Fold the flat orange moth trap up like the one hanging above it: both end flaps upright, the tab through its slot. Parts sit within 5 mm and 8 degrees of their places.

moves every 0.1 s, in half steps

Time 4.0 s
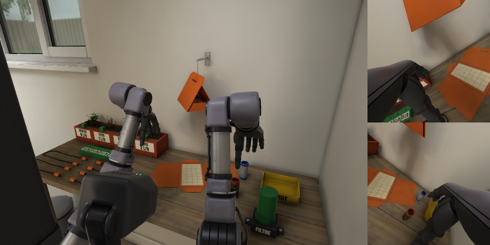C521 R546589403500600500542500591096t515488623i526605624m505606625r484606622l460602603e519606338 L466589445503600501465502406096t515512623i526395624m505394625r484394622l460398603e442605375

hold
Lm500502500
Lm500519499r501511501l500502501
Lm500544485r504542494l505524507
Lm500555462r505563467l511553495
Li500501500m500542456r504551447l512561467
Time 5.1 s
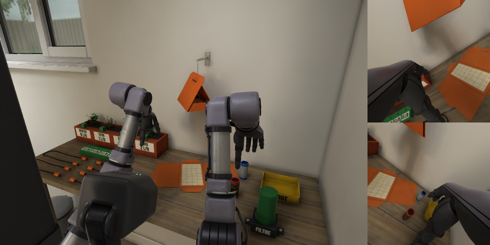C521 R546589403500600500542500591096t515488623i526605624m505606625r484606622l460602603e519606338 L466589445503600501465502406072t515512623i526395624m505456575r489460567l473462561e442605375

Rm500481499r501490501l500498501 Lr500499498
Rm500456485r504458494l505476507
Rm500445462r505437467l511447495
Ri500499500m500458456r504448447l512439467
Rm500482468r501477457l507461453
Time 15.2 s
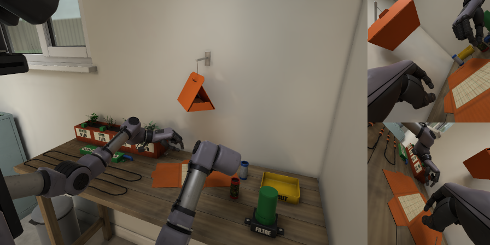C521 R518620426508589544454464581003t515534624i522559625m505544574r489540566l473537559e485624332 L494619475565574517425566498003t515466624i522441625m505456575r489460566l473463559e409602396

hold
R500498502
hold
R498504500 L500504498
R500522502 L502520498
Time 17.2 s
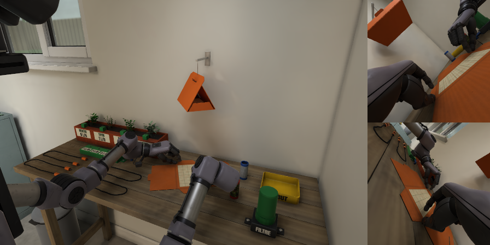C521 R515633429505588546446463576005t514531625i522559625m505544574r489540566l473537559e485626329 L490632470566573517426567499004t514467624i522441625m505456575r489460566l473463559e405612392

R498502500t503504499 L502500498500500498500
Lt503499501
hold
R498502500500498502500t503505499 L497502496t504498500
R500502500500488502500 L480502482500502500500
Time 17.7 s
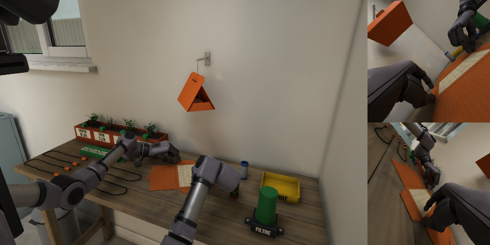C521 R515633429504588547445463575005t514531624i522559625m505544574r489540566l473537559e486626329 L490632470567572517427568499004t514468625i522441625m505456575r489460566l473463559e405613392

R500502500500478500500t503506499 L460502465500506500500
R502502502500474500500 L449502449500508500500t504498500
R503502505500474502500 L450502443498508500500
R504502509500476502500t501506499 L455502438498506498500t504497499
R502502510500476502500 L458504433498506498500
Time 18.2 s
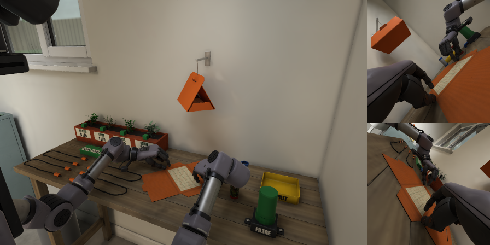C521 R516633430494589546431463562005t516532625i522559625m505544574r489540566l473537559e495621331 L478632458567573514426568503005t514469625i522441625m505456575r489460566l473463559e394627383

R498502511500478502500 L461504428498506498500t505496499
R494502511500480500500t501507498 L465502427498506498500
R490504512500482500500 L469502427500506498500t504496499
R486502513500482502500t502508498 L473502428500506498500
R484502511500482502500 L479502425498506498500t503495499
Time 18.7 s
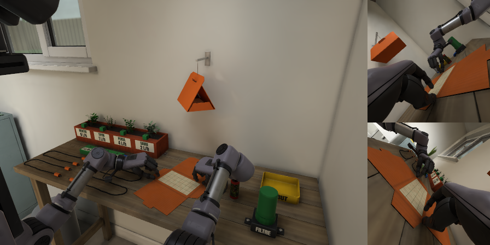C521 R515633433486589544421463549005t514532624i522559625m505544574r489540566l473537559e500612336 L468632440568572512427568506004t517467624i522441625m505456575r489460566l473463559e383639370

R482502510500482502500 L484502422498506498500
R477502509500484502500t503508498 L489502423498506498500t501496500
R473500509500484500500t504508498 L492502420500506500500
R471500506500482500500 L497502421500506500500t499497499
R468500504500482502500 L501502424t498498499
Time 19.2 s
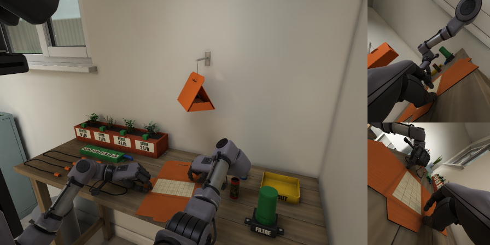C521 R510633435480589542414463536002t514534624i522559625m505544574r489540566l473537559e501604341 L464632419568573508427567509002t518465625i522441625m505456575r489460566l473463559e378646356

R464500503500484502500 L507500423500504498500
R462500502500486500500t504506499 L508500427500504498500t498499500
R459500500500486500500t504505499 L509500433500504498500t498499500
R465498499500488500500 L509500445500504500500t497499500
R482498500500492500500t499497500 L508500466t499501500
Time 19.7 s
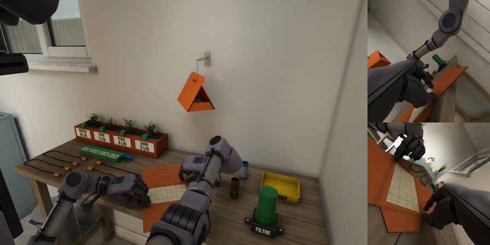C521 R500633435474588539410463524000t518539623i522559625m505544574r489540566l473537559e498601344 L465632401569572506428568511001t515465624i522441625m505456575r489460566l473463559e385649338

R497498505t497495501 L501500484t500502500
R511498512t497495501 L490498490
R517494515498502500500 L484494489
R523488504495512503500 L484490501496498501500
R526484489491522508500 L487486517493496504500
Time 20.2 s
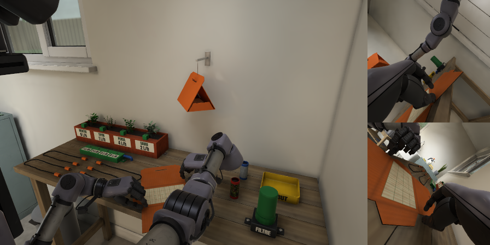C521 R503631437474589538411462527002t515534624i522559625m505544574r489540566l473537559e500595345 L463631398568573505427568511003t515466624i522441625m505456575r489460566l473463559e383650336

R525490481489528508500 L487486527493496505500
R524492479488530511500 L488488531493494505500
R525498481488528511500 L488494531493494504500
R527504480489528508500 L489498529491494504500
R523504481489526508500 L489502529493494505500
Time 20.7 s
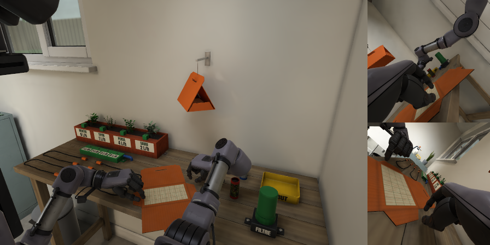C521 R510630432475590535425459552003t515534624i522559625m505544574r489540566l473537559e500609338 L460629405565576503424565502003t515466624i522441625m505456575r489460566l473463559e378649345

R523506481489526508500 L489502529493494505500
R521504484491524508500 L491506524493494504500
R516502487493520507500 L494506520495496503500
R510500490495512505500 L496504513
R504500497
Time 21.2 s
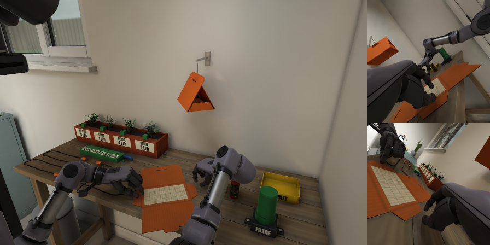C521 R514631428476591533439459568003t515534624i522559625m505544574r489540566l473537559e500617333 L458630411562578501422562496003t515466624i522441625m505456575r489460566l473463559e375648351

L500500500
hold
hold
hold
R502500502 L473504499
R504502501498498502500 L451510500500502502500
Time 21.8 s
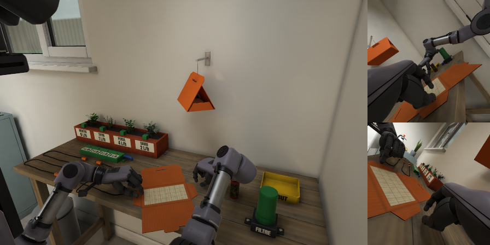C521 R515631428476591533439459568003t515534624i522559625m505544574r489540566l473537559e500616333 L456630411562578502422562496003t515466624i522441625m505456575r489460566l473463559e372648351

R504502501 L459514500
R506502501498498502500 L490514502
R512500500498500502500 L517508503
R510500500499500504500 L525504505
L526502507
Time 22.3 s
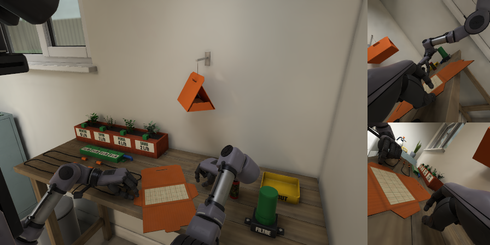C521 R516631428473591532440458568003t515534624i522559625m505544574r489540566l473537559e502614333 L454633412562579501421562497002t515466624i522441625m505456575r489460566l473463559e367647352

L524500506
L511494502t499502501
L502490500
L508488500
L521490502
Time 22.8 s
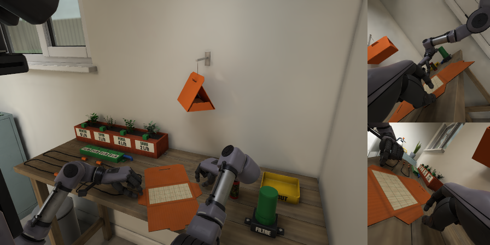C521 R516631428472591532440458568003t515534624i522559625m505544574r489540566l473537559e502614333 L457631412561579501421561497004t515467625i522441625m505456575r489460566l473463559e374647352

L519494502t500499500
hold
hold
hold
R498504498501504494500 L501516504
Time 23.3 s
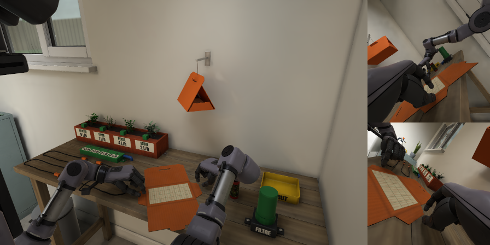C521 R516631428472591532440458568003t515534624i522559625m505544574r489540566l473537559e502614333 L459631413561579501421561497003t515467625i522441625m505456575r489460566l473463559e377647352

R495510497502508487500 L499530506
R491512498 L497524505500500502500
R494512499 L498514500t500505501
R498506498500502498500 Lt499510502
R493504497 Lt498512502
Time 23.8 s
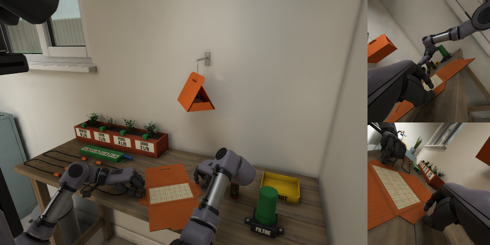C521 R515633428479592533440461570002t515535624i522559625m505544574r489540566l473537559e498618332 L459634414561579501421561497000t516459622i522441625m505456575r489460566l473463559e376647351

R489504496500500500500t500498501 Lt498513503
R489502496 Lt498514503
R487500496t501497501 Lt498515504
R487498496 Lt497516504
R487494494 Lt497517504
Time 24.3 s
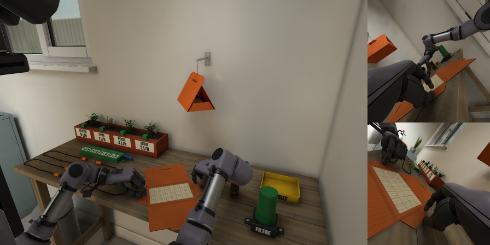C521 R513633428480592533440461570004t513532625i522559625m505544574r489540566l473537559e496619332 L459634414561579501421561497000t516461622i522441625m505456575r489460566l473463559e377647352

R487488494t504500500 Lt497518504
R489474496t505503499 Lt497519504
R489460498t506505499 Lt497519504
R483436497t507507499 Lt496520503
R475418495t507509499 Lt496520503
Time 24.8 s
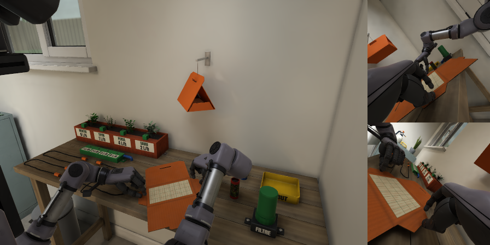C521 R512624427480592533440462570010t511527625i522559625m505544574r489540566l473537559e496618333 L459633414561579501421561497000t516463624i522441625m505456575r489460566l473463559e376647352

R464408491t508510498 Lt496521503
R455412489t509511498 Lt496521503
R445420489t510511498 Lt495522503
R440428487t510511498
R455460491t511511497 Lt495522503
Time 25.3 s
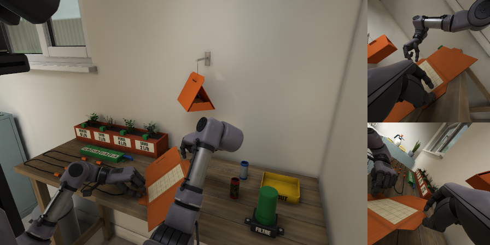C521 R502600425481592534440462570005t512531625i522559625m505544574r489540566l473537559e490612340 L459633414561579501421561497001t516464624i522441625m505456575r489460566l473463559e376647352

R479496496t510510497 Lt495523503
R513538502t508507498
R538568509t504503500 Lt495524502
R547586509t501500501 Lt495525502
R540590508t500498501 L498516500t495526502
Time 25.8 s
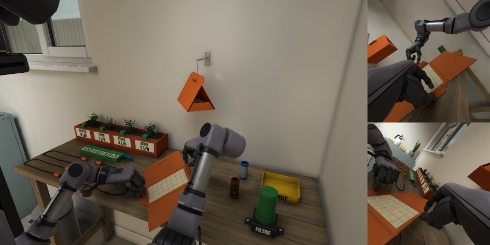C521 R506610426479592533440462570000t521540623i522559625m505544574r489540566l473537559e493614337 L459633414561579501421561497001t515464623i522441625m505456575r489460566l473463559e377647352

R530592506t498497501 Lt495526503
R523594504t497497501
R517580503t497496501 Lt494527503
R515560501t498497501 L500510498
R517534503t499497500 L517486493t494528503
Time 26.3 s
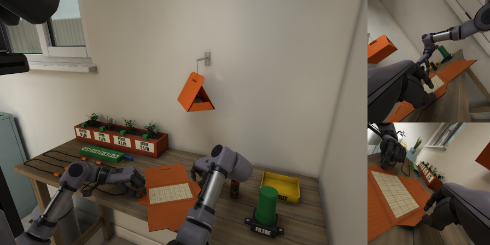C521 R513630427479592533440461570001t515535624i522559625m505544574r489540566l473537559e497619332 L460632414561579501421561497002t515466624i522441625m505456575r489460566l473463559e377647352

R515516501t500498500 L528462488
R504494501t500498500 L507468493
R489484498 L473488499t500506500
R477488498 L458506502t504485499
R481496496 L464510501t505478498
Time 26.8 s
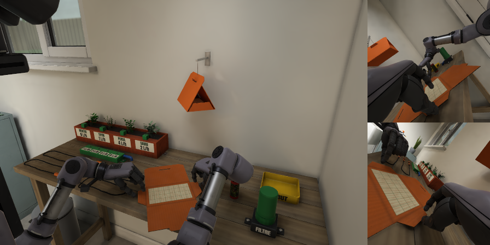C521 R512631427479592533440461570004t515533624i522559625m505544574r489540566l473537559e497619332 L458628412560580501420560497024t511487627i522441625m505456575r489460566l473463559e377647353

R489500496 L478514502t504480498
R491504498t500501500 L486518501t502489498
L492514500
hold
L500502500
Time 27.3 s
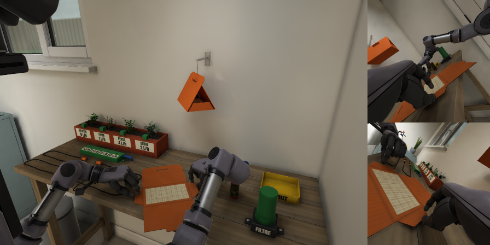C521 R510631427479592533440461570003t515534624i522559625m505544574r489540566l473537559e495620332 L454631413561579501421561497004t515467624i522441625m505456575r489460566l473463559e370647353

hold
hold
R477488478503496505500 L498498498
R457478458506492511500 L495498495
R444488444507488515500 L490502490
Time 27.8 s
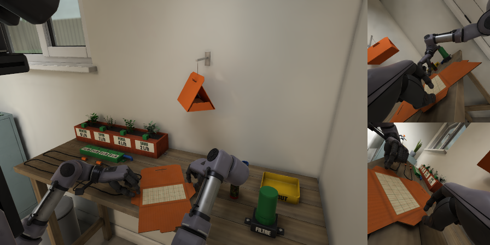C521 R506628423475590535440458568003t515534624i522559625m505544574r489540566l473537559e493624329 L454630412561579501421561497003t515467624i522441625m505456575r489460566l473463559e369647353

R445502440507488515500 L490504490
R450514443507488513500 L491504494
R458520453506490511500 L493504497
R472528471504494509500 L500506500500502500500
R490532490 L506508501
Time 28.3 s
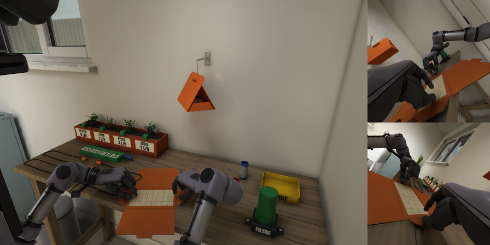C521 R494632410463585537440447560002t515534624i522559625m505544574r489540566l473537559e487634319 L452632411561579501421561497003t515467624i522441625m505456575r489460566l473463559e365647352

R500524500 L515506503
Rt499495501 L517502503
Rt498492502 L513500504
Rt498490503 L509496502
Rt497488503 L507488503
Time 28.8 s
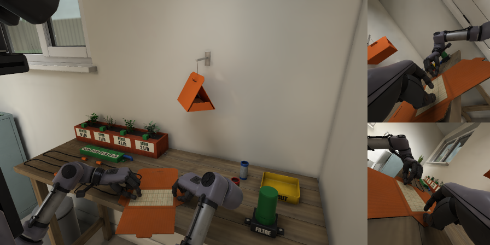C521 R494634410462585537440447560000t516540622i522559625m505544574r489540566l473537559e487635318 L455632411561579501421561498003t515467624i522441625m505456575r489460566l473463559e371647352

Rt497487503 L507480503
Rt497486504 L511478502
Rt497485504 L519480502
Rt497484504 L525486505
Rt497483503 L530492506
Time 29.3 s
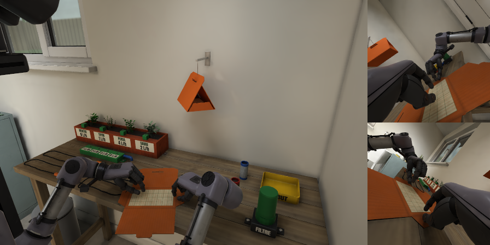C521 R494633410462585537440447559000t516539623i522559625m505544574r489540566l473537559e487635318 L460627412561579501421561498003t515467624i522441625m505456575r489460566l473463559e379647353

Rt496482503 L527500503
Rt496481503 L522506498
Rt495480503 L518512498
R500514500t495479503 L519516502
L515520505
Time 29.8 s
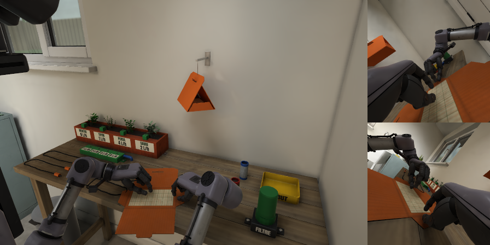C521 R494633410462585537440447559000t516538623i522559625m505544574r489540566l473537559e487635318 L465629413561579501421561498003t515467624i522441625m505456575r489460566l473463559e388646351

Rt495478503 L509522506
Rt495477503 L503516504
hold
Rt494476503
Rt494475503
hold
Rt494474503 L500498498
Rt494473503 L495484495
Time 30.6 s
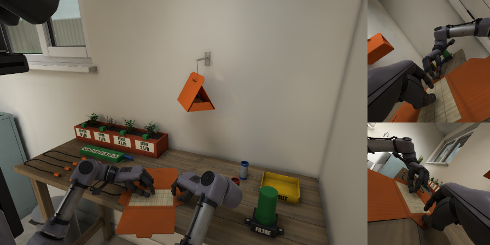C521 R493633410462585538440447559000t516537623i522559625m505544574r489540566l473537559e487635318 L467632414561579501421561498003t515467624i522441625m505456575r489460566l473463559e389646351

L482470489
Rt493472503 L451474487
R502516498498500498500t493472503 L428490488
Rt493472503 L443498491
Rt493472502
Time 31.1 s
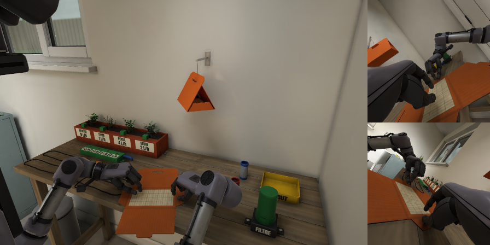C521 R493632411462585537440447559002t515534624i522559625m505544574r489540566l473537559e487635318 L455627412560580501420561498003t515467624i522441625m505456575r489460566l473463559e373647354

hold
hold
hold
hold
hold
L501502496
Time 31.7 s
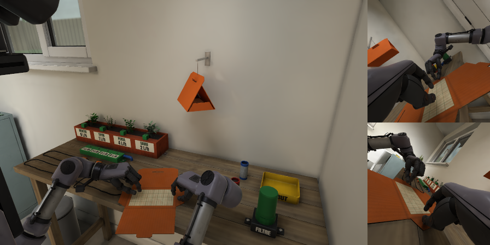C521 R493633411462585537440447559002t515535624i522559625m505544574r489540566l473537559e486635318 L456627412561579501421561498003t515467624i522441625m505456575r489460566l473463559e372647354

hold
Rt493472502
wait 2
R483490507 L459500498500502500500
R469466516 L420502498500504500500
R491468516499500494500t496478500 L406508500500504500500
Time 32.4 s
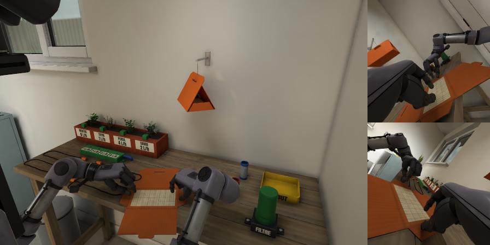C521 R491629412462585537440448560021t510515626i522559625m505544574r489540566l473537559e484633321 L448628411561580500421561499003t515467624i522441625m505456575r489460566l473463559e357644357

R534484508500500490500t500494499 L429514500500504500500
R559496499500500490500t505517499 L464520501500504498500
R548508497500500492500t506523499 L480524502
R528520498501500494500t505521499 L490516502500500498500
R520528496501500496500 L496506501
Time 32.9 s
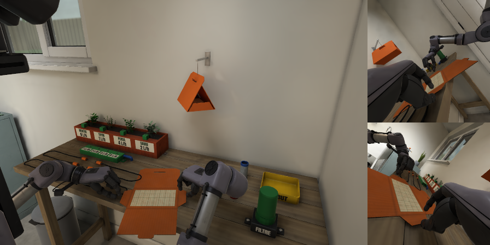C521 R500629412469588536436452560008t514528625i522559625m505544574r489540566l473537559e491631322 L437632412561579499421561501003t515467624i522441625m505456575r489460566l473463559e336635359

R514522497
hold
hold
R500500500500500498500
hold
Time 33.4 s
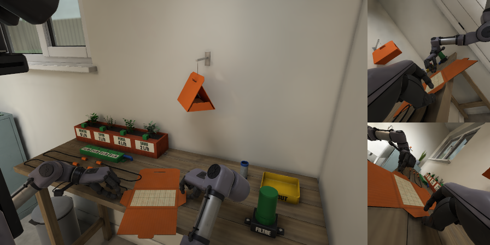C521 R502632412470588537435453560004t515533625i522559625m505544574r489540566l473537559e492631321 L437632412562579499421562500003t515467624i522441625m505456575r489460566l473463559e336635359

R500500500
L502500500
R496504499 L514502499
R493506497 L528506497
R493504497 L528504497500502500500
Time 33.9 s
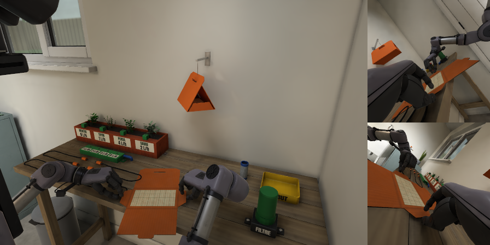C521 R501633412470588537435453560004t515533625i522559625m505544574r489540566l473537559e491632321 L440632412562579499421562500003t515467624i522441625m505456575r489460566l473463559e341639358

R494500501500502500500 L518502498
R502500512497504496500 L516500499
R517500523495508493500t500501500 L524500497500498500500
R534500536489514488500 L542500496500496500500
R542502545487516484500t501502499 L552500494500496500500t500498500
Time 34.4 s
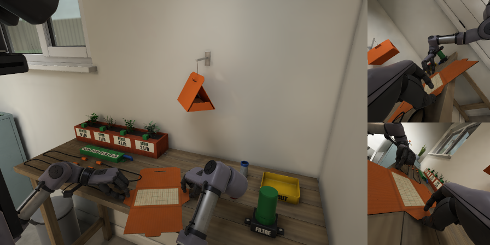C521 R504633416477591535437459566004t514532625i522559625m505544574r489540566l473537559e491629325 L446632411561579499421561500005t515468624i522441625m505456575r489460566l473463559e354644355

R544502546491512487500 L556500493500496500500
R543500544496506493500 L554502495500496500500
R537500533t502502500 L544502495500496500500t501497500
R525500524 L532502498
R513502514t502502500 L514500497
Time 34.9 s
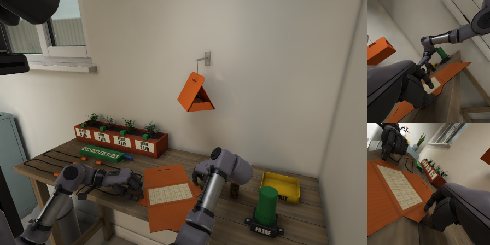C521 R515633425484594531438466570004t514533624i522559625m505544574r489540566l473537559e496619332 L458632410561579501421561497003t515467625i522441625m505456575r489460566l473463559e376648349

R507502507t503502500 L502500498
R511500504 L491500498t500498499
R515496503 L487498496
R511482502t499500500 L488494500t499500499
R499472496t498499500 L493492504t499502500
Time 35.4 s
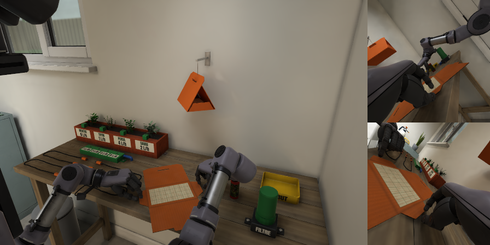C521 R517632427484594532438466570002t517535624i522559625m505544574r489540566l473537559e499617333 L457632409561579501421561497002t515465624i522441625m505456575r489460566l473463559e374648349

R471476479504498507500
R443490458505494515500
R434502444507492517500t500499500
R438508443507492517500
R449514451505492517500
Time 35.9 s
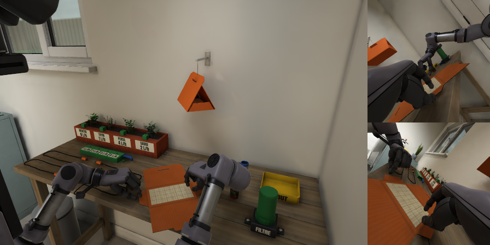C521 R505629417473589536439455566003t515533624i522559625m505544574r489540566l473537559e492628325 L456631409561579501421561497003t515467624i522441625m505456575r489460566l473463559e373648350

R457516458505492517500
R475512474
R492504491
hold
hold
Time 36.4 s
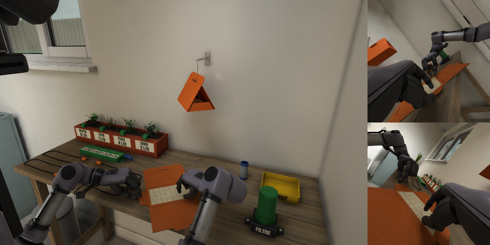C521 R498631411465586537440449562003t515533624i522559625m505544574r489540566l473537559e490633319 L456631410561579501421561497003t515467624i522441625m505456575r489460566l473463559e373648350

R498518502498502500500 L502504500
R497532505498504500500 L506508499
R499524504500504500500 L511508502
R498516502 L515504503
R498512500t498493502 L513498504
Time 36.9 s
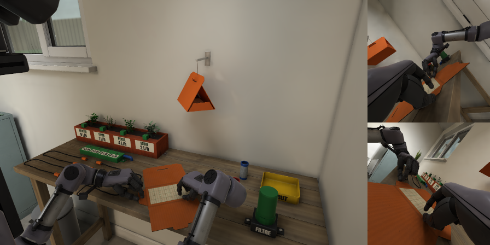C521 R499634412466586537442450564000t516540622i522559625m505544574r489540566l473537559e489634319 L458632410561579501421561497005t515468624i522441625m505456575r489460566l473463559e376648349

Rt498491503 L511494504
Rt499489503 L511488502t500497500
Rt499488503 L511482502t500495499
Rt499486504 L517478503t501492499
Rt499485504 L524478506t501490498
